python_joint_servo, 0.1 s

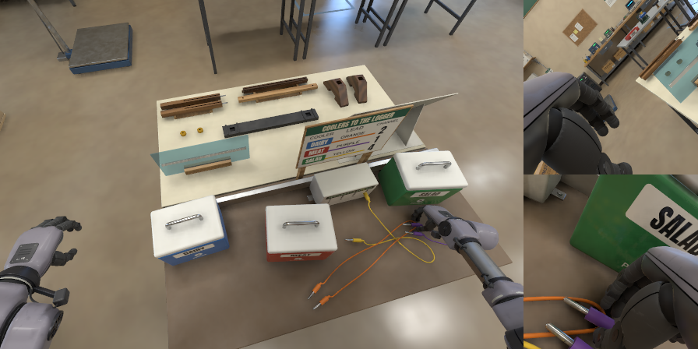R joints -10 48 65 63 -29 -8, 347 -660 796, -1 6 -100, 95 -31 -3, 21, tips 15 29 125, 22 65 125, 5 64 126, -11 40 66, -27 37 60. L joints -12 46 126 20 -50 20, 490 394 1075, 38 8 -92, -92 17 -36, 40, tips 15 -19 124, 23 -75 126, 5 -74 125, -13 -75 122, -34 -75 110. Torso joints 563. Base. Head -15 60. Camera 224 -17 1659, 48 -13 -87, -26 -97 0
right.servo_j([-0.180, 0.840, 1.130, 1.105, -0.505, -0.138])
right.gripper.move(0.021)
right.move_thumb(0.015, 0.029, 0.125)
right.move_index(0.022, 0.065, 0.125)
right.move_middle(0.005, 0.064, 0.126)
right.move_ring(-0.011, 0.040, 0.066)
right.move_little(-0.027, 0.037, 0.060)
left.servo_j([-0.213, 0.796, 2.194, 0.349, -0.865, 0.355])
left.gripper.move(0.040)
left.move_thumb(0.015, -0.019, 0.124)
left.move_index(0.023, -0.075, 0.126)
left.move_middle(0.005, -0.074, 0.125)
left.move_ring(-0.013, -0.075, 0.122)
left.move_little(-0.034, -0.075, 0.110)
torso.move(0.563)
base.move(0.000, 0.000, 0.000)
head.move(-0.261, 1.048)

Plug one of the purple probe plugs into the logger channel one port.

right.servo_j([-0.188, 0.839, 1.136, 1.101, -0.502, -0.130])
right.gripper.move(0.012)
right.move_thumb(0.015, 0.033, 0.125)
right.move_index(0.022, 0.060, 0.125)
right.move_middle(0.005, 0.058, 0.126)
left.servo_j([-0.215, 0.798, 2.194, 0.350, -0.863, 0.357])
left.move_index(0.023, -0.074, 0.126)
left.move_ring(-0.014, -0.074, 0.122)
